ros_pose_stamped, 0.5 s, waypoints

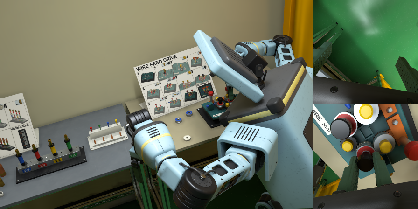R 368 -310 111, -1 0 -100, 52 -85 -1, 24. L 373 421 249, 0 0 -100, 0 100 0, 110. Base. Camera -249 1123 1118, 51 -67 -54, -84 -53 -14
right_pose: {position: {x: 0.3678, y: -0.3103, z: 0.1111}, orientation: {x: -0.962, y: -0.272, z: 0.005, w: 0.004}}
right_gripper: {position: 0.0245}
left_pose: {position: {x: 0.3730, y: 0.4208, z: 0.2488}, orientation: {x: 0.000, y: 1.000, z: 0.000, w: 0.001}}
left_gripper: {position: 0.1100}
base: {forward: 0.0000, left: 0.0000, turn_left: 0.000}

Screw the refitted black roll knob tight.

right_pose: {position: {x: 0.3676, y: -0.3113, z: 0.1111}, orientation: {x: -0.961, y: 0.278, z: 0.010, w: -0.001}}
right_gripper: {position: 0.0003}
left_pose: {position: {x: 0.3731, y: 0.4208, z: 0.2483}, orientation: {x: 0.000, y: 1.000, z: 0.000, w: 0.000}}
